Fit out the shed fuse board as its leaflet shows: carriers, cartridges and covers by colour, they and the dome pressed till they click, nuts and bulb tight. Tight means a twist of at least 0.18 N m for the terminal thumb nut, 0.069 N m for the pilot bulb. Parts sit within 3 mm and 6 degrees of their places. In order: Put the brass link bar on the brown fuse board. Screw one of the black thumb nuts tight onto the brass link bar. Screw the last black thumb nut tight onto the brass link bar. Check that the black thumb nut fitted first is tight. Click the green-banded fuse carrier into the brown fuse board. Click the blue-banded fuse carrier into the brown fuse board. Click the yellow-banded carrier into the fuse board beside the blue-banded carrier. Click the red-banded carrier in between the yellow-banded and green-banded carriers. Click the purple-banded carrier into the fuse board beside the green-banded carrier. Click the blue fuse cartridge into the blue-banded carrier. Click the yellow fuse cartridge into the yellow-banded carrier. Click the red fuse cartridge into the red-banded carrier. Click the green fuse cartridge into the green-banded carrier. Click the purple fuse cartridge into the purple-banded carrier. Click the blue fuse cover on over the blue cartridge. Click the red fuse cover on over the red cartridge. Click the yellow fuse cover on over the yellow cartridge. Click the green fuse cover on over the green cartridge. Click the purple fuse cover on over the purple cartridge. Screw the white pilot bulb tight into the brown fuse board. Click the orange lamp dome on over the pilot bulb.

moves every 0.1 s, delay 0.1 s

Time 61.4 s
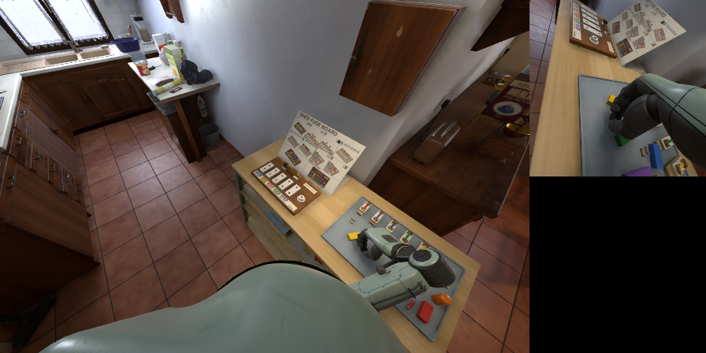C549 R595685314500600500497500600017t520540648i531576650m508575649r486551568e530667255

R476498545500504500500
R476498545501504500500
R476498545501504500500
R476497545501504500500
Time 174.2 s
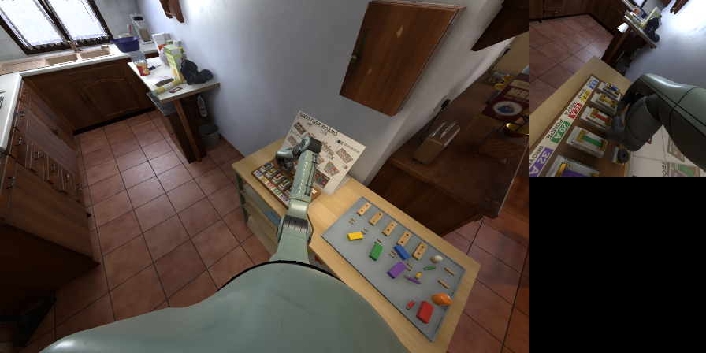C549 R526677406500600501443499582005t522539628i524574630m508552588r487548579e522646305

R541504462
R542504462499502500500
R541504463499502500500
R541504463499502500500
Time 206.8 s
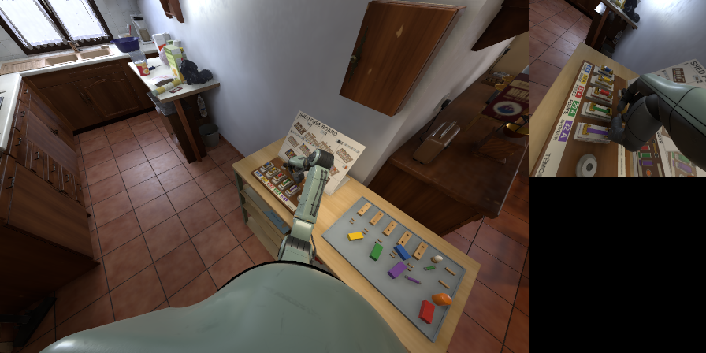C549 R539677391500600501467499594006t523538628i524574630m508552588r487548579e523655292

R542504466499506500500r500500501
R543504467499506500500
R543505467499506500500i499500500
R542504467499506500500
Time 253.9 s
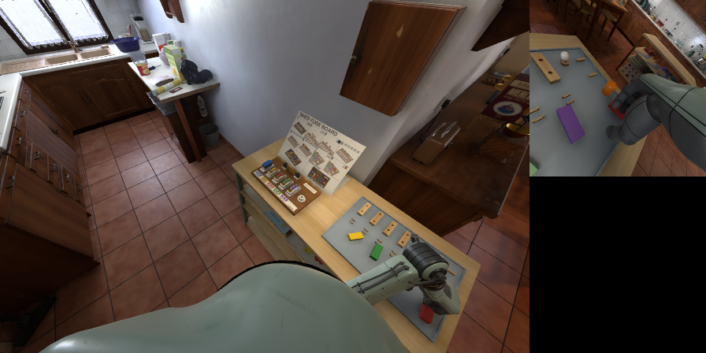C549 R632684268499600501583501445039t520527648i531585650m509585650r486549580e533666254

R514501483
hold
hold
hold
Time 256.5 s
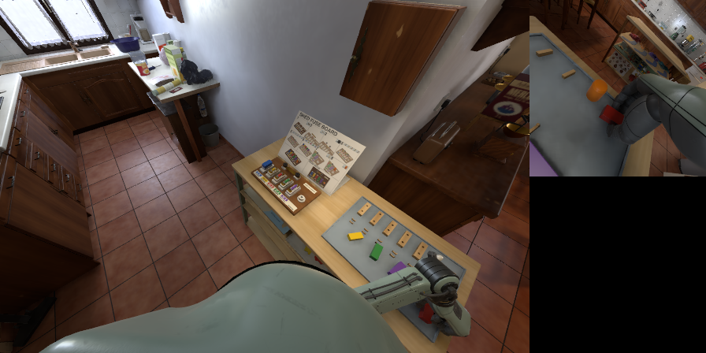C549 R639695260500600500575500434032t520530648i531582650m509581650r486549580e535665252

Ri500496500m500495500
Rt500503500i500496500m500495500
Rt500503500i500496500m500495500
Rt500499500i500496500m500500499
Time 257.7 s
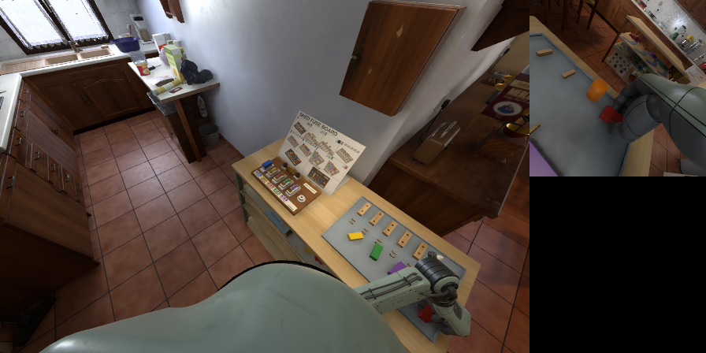C549 R639695260500600500575500434021t520534648i530575650m508574650r486549575e535665252

Rr500501497
hold
R500499500t501525492r500501497
R500496500
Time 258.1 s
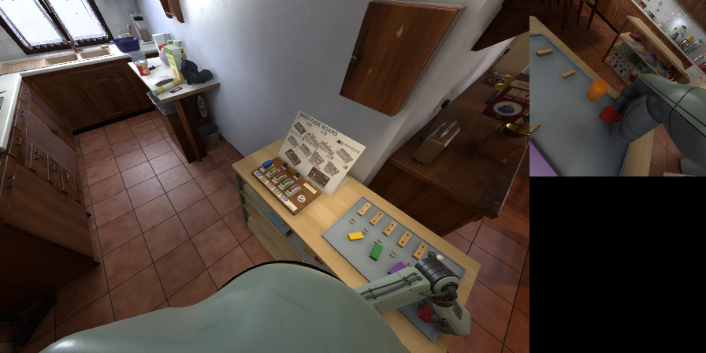C549 R639695260500600500575500434021t520534648i530575650m508574650r486550572e535665252

R499491501500499500500r500501497
R494483508500494500500
R488477516500489500500
R481482523500485500500r500501498
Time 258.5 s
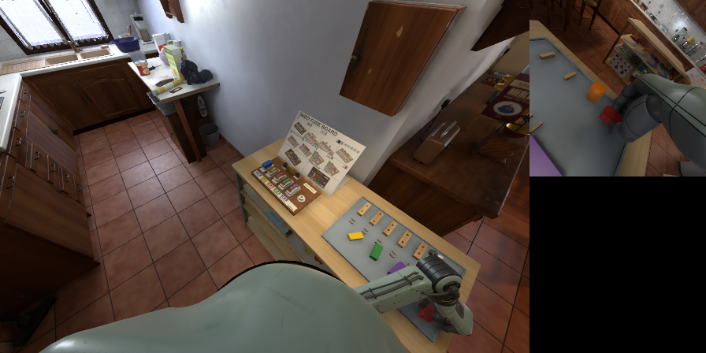C549 R637690262500600500579500439021t520534648i530575650m508574650r486551569e534665253

R476490528500483500500
R474495532500482500500
R474497532500482501500
R474498532500482501500
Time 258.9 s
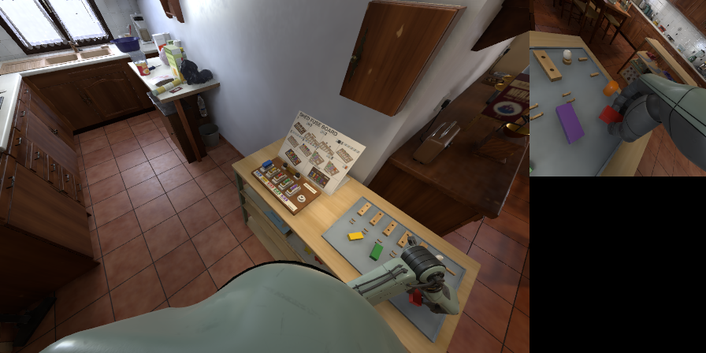C549 R627685275501600500592499461021t520534648i530575650m508574650r486552567e526668253

R474498531500482500500
R474498532501481500500
R474497532501481501500
R474497532501482501500
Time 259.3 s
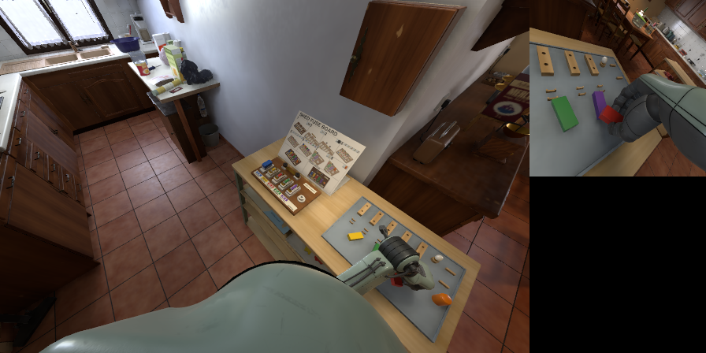C549 R615684289501600499599499489021t520534648i530575650m508574650r486552567e518670252

R474497532501482501500
R474498532500482501500
R475498532501482501500
R475498532501482501500
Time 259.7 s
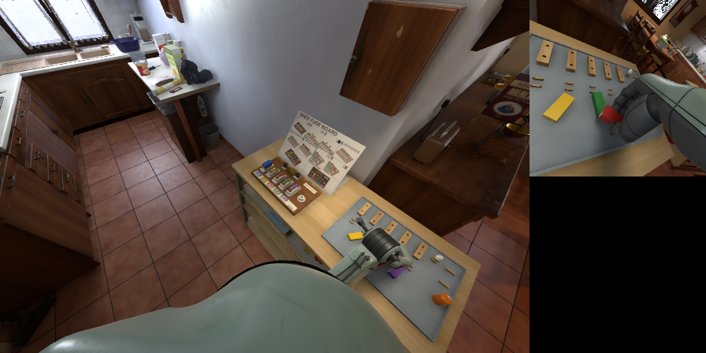C549 R603683303500600499599500516021t520534648i530575650m508574650r486552567e514670251

R474497532501481500500
R474497532501481500500t500525493m500486494
R474497532501482501500
R474497532500482501500
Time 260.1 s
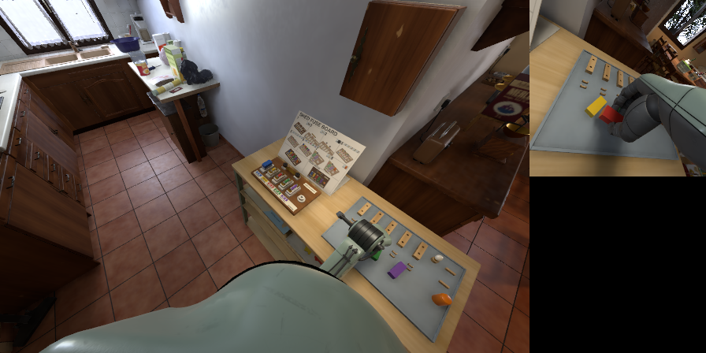C549 R592681317501600500590499543021t519534648i530575650m508574650r486552567e512670252

R475498532500482501500
R475498532501482501500
R474497532501482501500
R474497532501482501500
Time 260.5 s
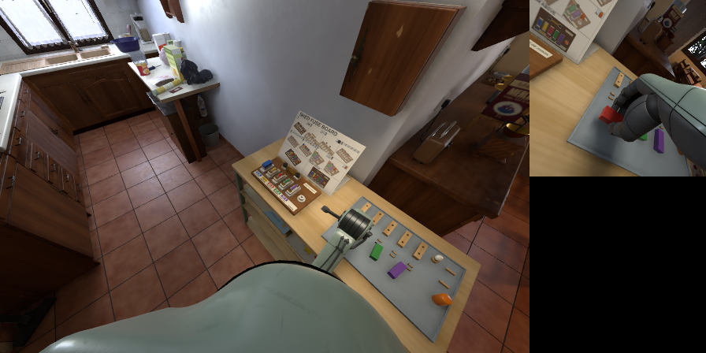C549 R580680331501600499575500566021t519534649i530574650m509574650r486552567e513670255

R475497532501482501500
R475497532500481501500
R474497532500481501500t501525492i499490497
R475497532501482500500
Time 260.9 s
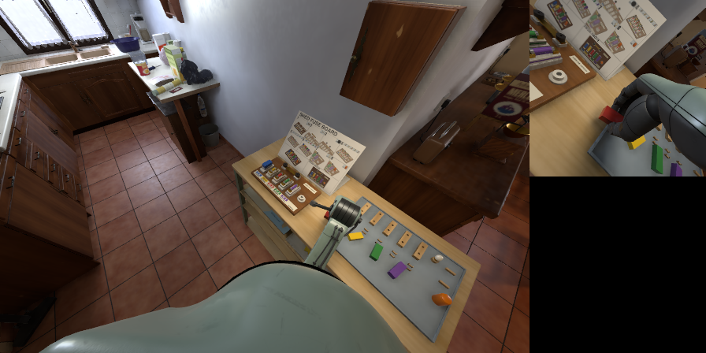C549 R569679345500600499553501585021t519534649i530574650m509574650r486552567e515669261

R475497532501482500500
R474497532501482501500
R474497532501482501500
R475497532501482501500
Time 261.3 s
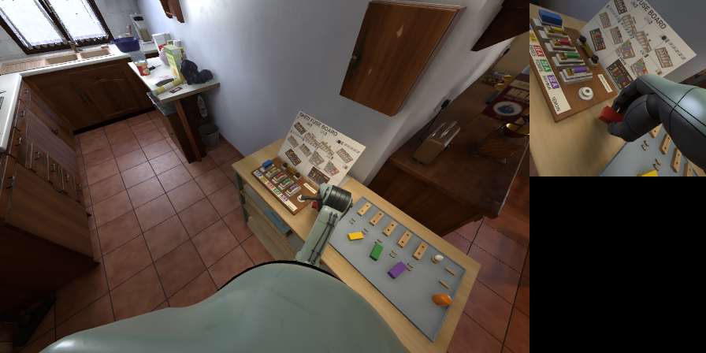C549 R557678359501600500528500596021t519534649i530574650m509574650r486552567e517667268

R475497532500482501500
R474498532500482501500
R475497532501482501500
R475497532501482501500
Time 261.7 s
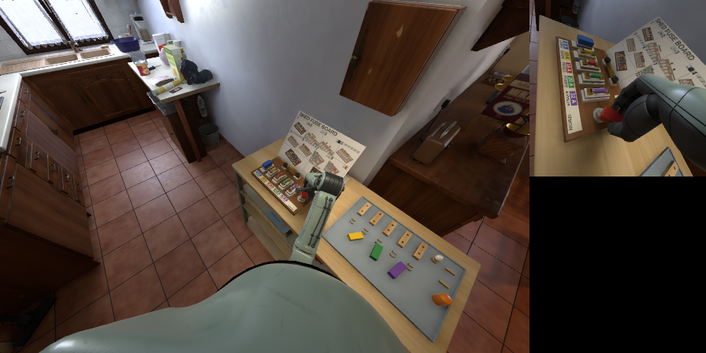C549 R547677372500600499504501600021t519534649i530574650m509574650r486552567e518664276

R475497533501482500500
R475497533501482500500
R474496532500482501500
R474497532500482501500
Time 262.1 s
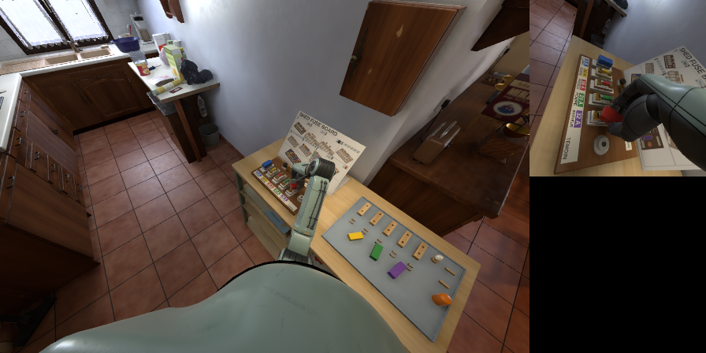C549 R534675388500600499473501596021t519534649i530574650m509574650r486552567e520657291

R475497532501482501500t502525492m499485493
R475498532501482501500
R476499531501483500500
R480505526501486500500
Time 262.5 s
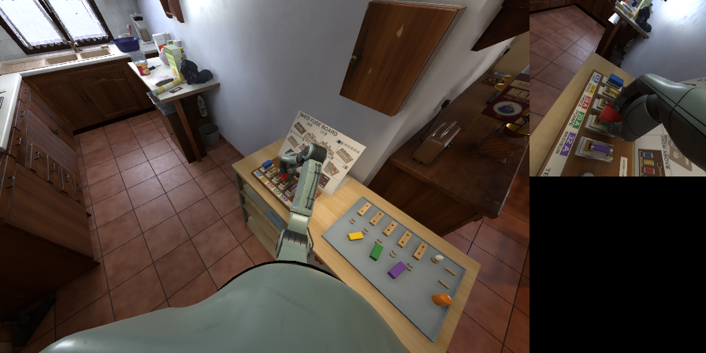C549 R523675402500600499447501585021t519534649i531574650m509574650r486552567e520648304

R486509518501490501500
R494507509501495500500
hold
R500500500
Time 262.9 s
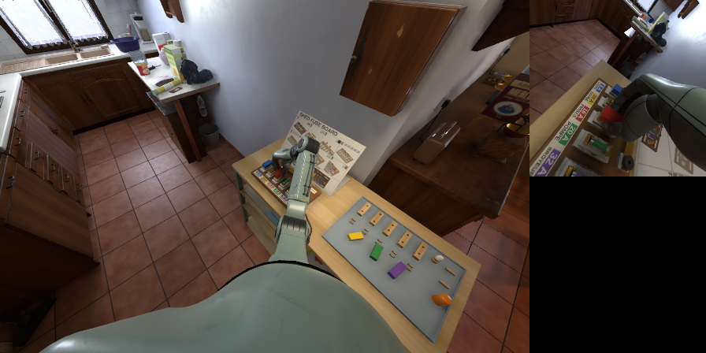C549 R518677408500600500437500577021t519534649i531574650m509574650r486552567e519644308

hold
hold
hold
hold
hold
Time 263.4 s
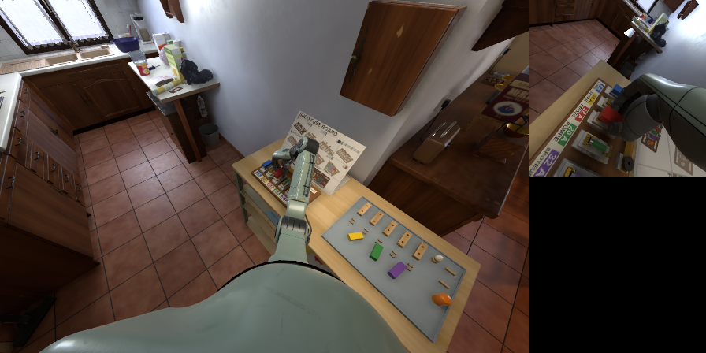C549 R518677408500600500437500578021t519534649i531574650m509574650r486552567e519645308

R500503500
R499506501
R499508500
R500507500
R500506500
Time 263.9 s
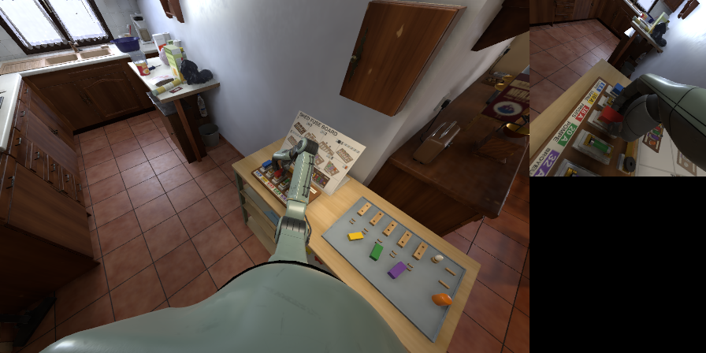C549 R517680408500600500437500578021t519534649i531574650m509574650r486552567e519645308

R499504501
R499503501
R499502502
R499503501
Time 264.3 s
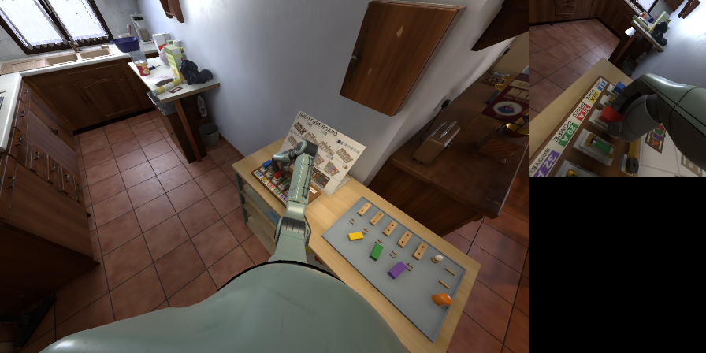C549 R517682409500600500437500578021t519534649i531574650m509574650r486552567e519645308

R500504500
R500506500500500501500
R500507500
R500507499500500500500
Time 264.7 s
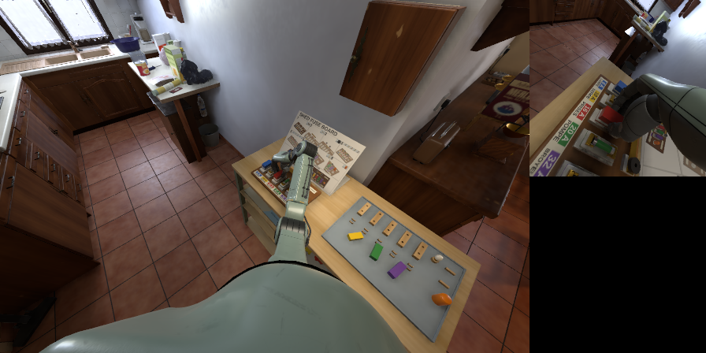C549 R517684409500600500437500578021t519533649i531574650m509574650r486552567e519646307

R500509499
hold
Rt503526492i499492497m498485493
hold
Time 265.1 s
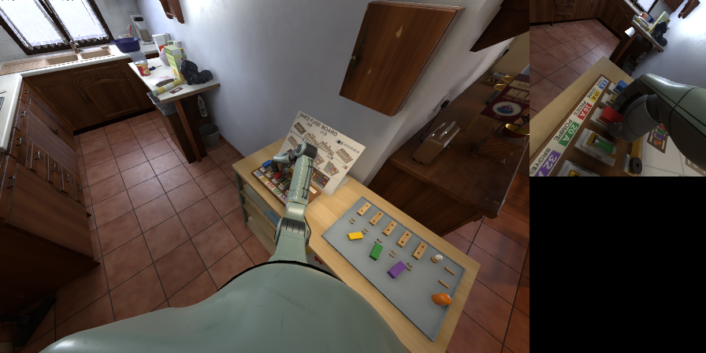C549 R517684409500600500437500578021t519533649i531574649m509573649r486552567e519646308

hold
R500505500t501513497i499496499m499492497
R500502500t500499500i500500501m501500500
R500501501
R501500500i500501500m501501500
R501494500t500500499
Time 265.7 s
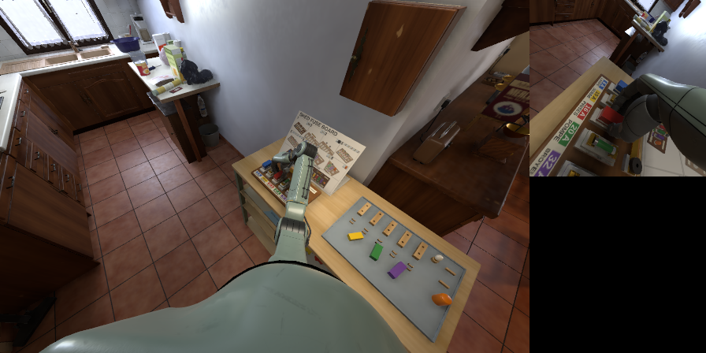C549 R517684409500600500437500577025t520531649i531575650m509574650r486552567e519646307

R501486499500501500500i500502499m500501500
R505479495500505500500t500496500i500505500m499505500r500500501
R511477488500510500500t500493500i500509500m499511499r500498506
R517485482500514500500t500490501i500512501m499513500r501497508
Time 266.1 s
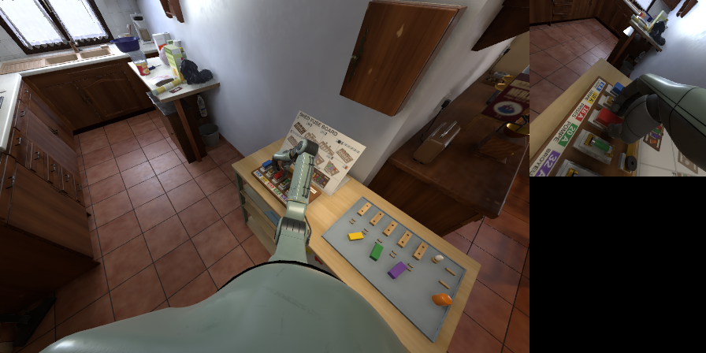C549 R519677407500600500441500581030t519529648i531579650m509578650r486552567e519647306

R522494477499517500500t500490500i500512500m500513500r500497508
R524500475499518500500t500489500i500512500m500511500r500499506
R524502475500518500500t500489500i500512500m500511500r500500505
R524504475500518500500t500491500i500510500m499509500
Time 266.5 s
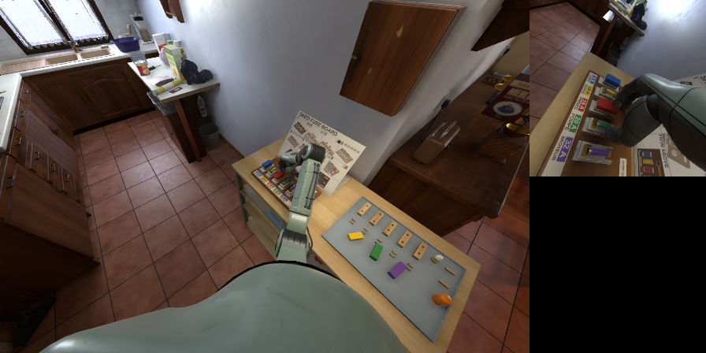C549 R528674397500600500464500593058t519517649i531594650m509594650r486548577e519654295

R524504475499518500500t500495500
R525503476499518500500m500503500
R524503476499518499500
R524503475499518499500
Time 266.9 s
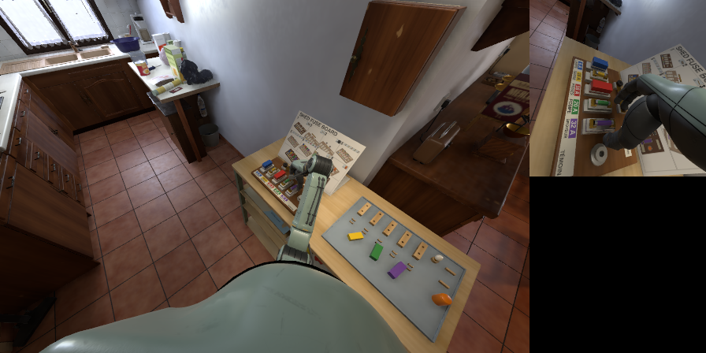C549 R539676386499600501491499600072t519510649i531601650m508601650r487549579e519660285

R524503475499517500500
R524504476499517500500
R524504476499518499500
R524503476500518499500
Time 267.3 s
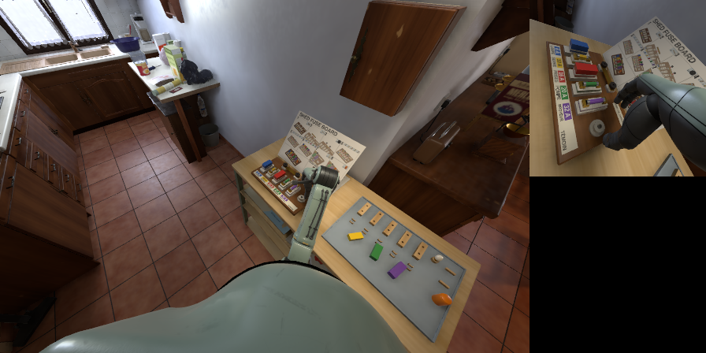C549 R550677375499600500518500598072t519510649i531601650m508602650r487549579e518664277

R523503476500518500500
R523503475499518500500
R524503475499518499500
R524503476499518499500
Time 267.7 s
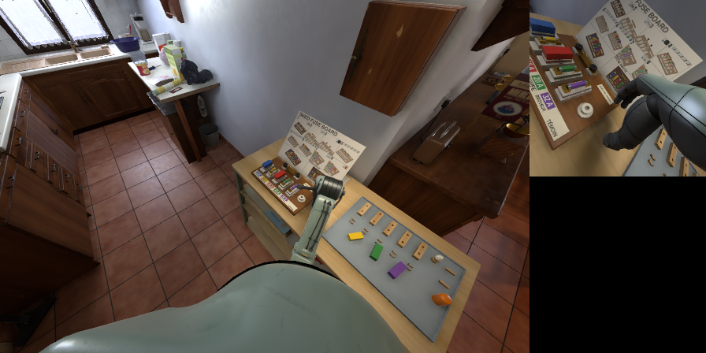C549 R559678366499600501542500591072t519510649i531601650m508602650r487549579e517666271

R524503476499518500500
R524503475499518500500
R524503475499518499500
R524503476499518499500
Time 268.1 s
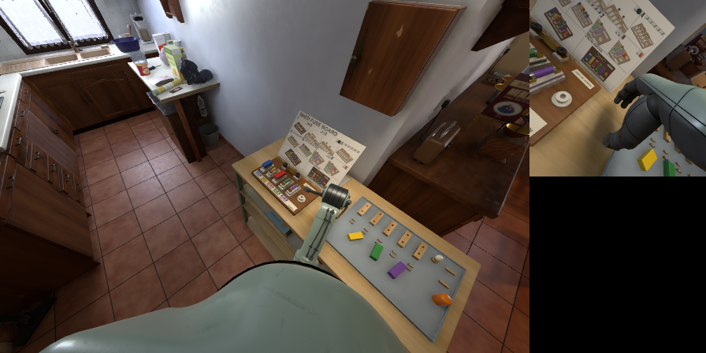C549 R571680353499600500568500573072t519510649i531601650m508602650r487549579e516668265

R524503476500518499500
R524503476500518500500
R524503476499518500500
R524503476499518499500
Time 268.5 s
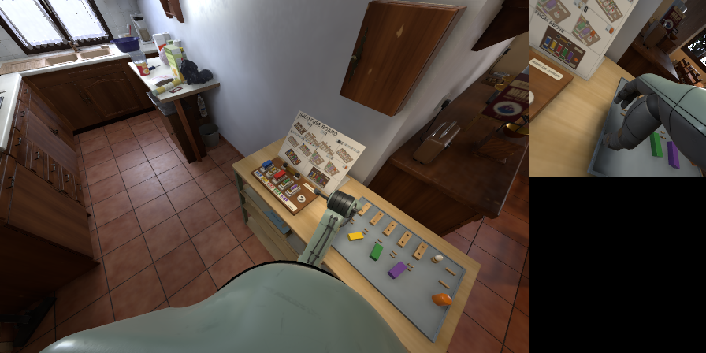C549 R582681343499600501585500552072t519510649i531601650m508602650r487549579e516668263

R524504475499518499500
R523504475499518500500
R523506476499517500500
R519510481499514499500
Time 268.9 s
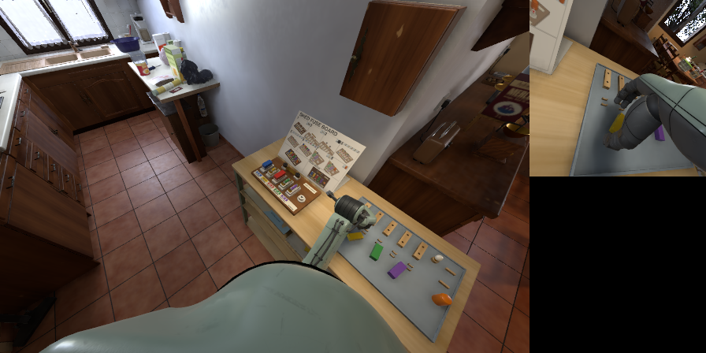C549 R592683332499600500596501526072t519510649i531601650m508602650r487549579e518668261

R513512487499510499500
R506509493500505500500
R502503498500502500500
hold
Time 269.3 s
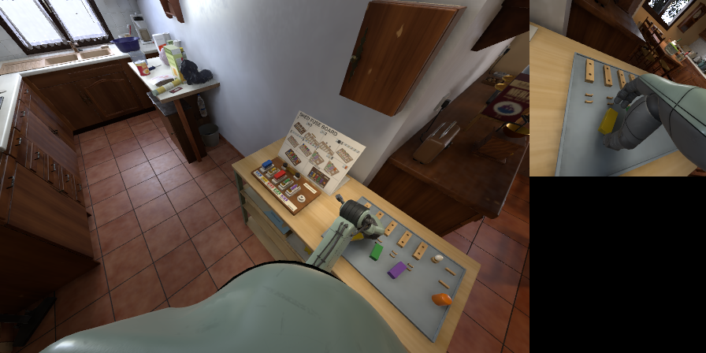C549 R597687327499600500599501514072t519510649i531601650m508602650r487549579e518668260

hold
hold
hold
hold
R500509500
